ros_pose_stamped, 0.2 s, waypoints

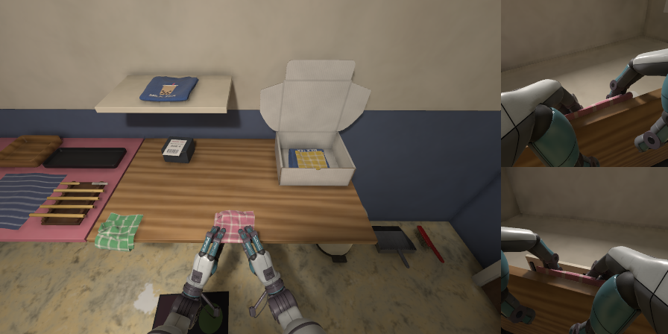R 585 21 752, 87 49 -6, 5 2 100, 60, tips 21 18 153, 30 98 155, 6 99 154. L 586 109 752, 93 -37 -6, -5 3 -100, 60, tips 21 -18 153, 30 -98 155, 6 -98 155. Base. Head 0 43. Camera 165 0 1504, 73 0 -68, 0 -100 0
right_pose: {position: {x: 0.5851, y: 0.0208, z: 0.7525}, orientation: {x: 0.367, y: 0.627, z: 0.595, w: 0.343}}
right_gripper: {position: 0.0603}
right_thumb: {thumb_x: 0.0210, thumb_y: 0.0178, thumb_z: 0.1533}
right_index: {index_x: 0.0300, index_y: 0.0984, index_z: 0.1545}
right_middle: {middle_x: 0.0056, middle_y: 0.0986, middle_z: 0.1545}
left_pose: {position: {x: 0.5864, y: 0.1086, z: 0.7521}, orientation: {x: -0.403, y: 0.604, z: -0.567, w: 0.388}}
left_gripper: {position: 0.0602}
left_thumb: {thumb_x: 0.0212, thumb_y: -0.0179, thumb_z: 0.1529}
left_index: {index_x: 0.0299, index_y: -0.0984, index_z: 0.1548}
left_middle: {middle_x: 0.0059, middle_y: -0.0985, middle_z: 0.1547}
base: {forward: 0.0000, left: 0.0000, turn_left: 0.000}
head: {pan: -0.001, tilt: 0.752}

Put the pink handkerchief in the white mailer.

right_pose: {position: {x: 0.5783, y: 0.0208, z: 0.7520}, orientation: {x: 0.367, y: 0.627, z: 0.595, w: 0.343}}
right_gripper: {position: 0.0597}
right_thumb: {thumb_x: 0.0212, thumb_y: 0.0179, thumb_z: 0.1533}
right_index: {index_x: 0.0301, index_y: 0.0981, index_z: 0.1545}
right_middle: {middle_x: 0.0057, middle_y: 0.0975, middle_z: 0.1544}
left_pose: {position: {x: 0.5798, y: 0.1087, z: 0.7510}, orientation: {x: -0.403, y: 0.605, z: -0.567, w: 0.388}}
left_gripper: {position: 0.0597}
left_thumb: {thumb_x: 0.0213, thumb_y: -0.0180, thumb_z: 0.1529}
left_index: {index_x: 0.0299, index_y: -0.0975, index_z: 0.1548}
left_middle: {middle_x: 0.0059, middle_y: -0.0980, middle_z: 0.1549}
base: {forward: 0.0000, left: -0.0001, turn_left: 0.000}
head: {pan: -0.003, tilt: 0.752}
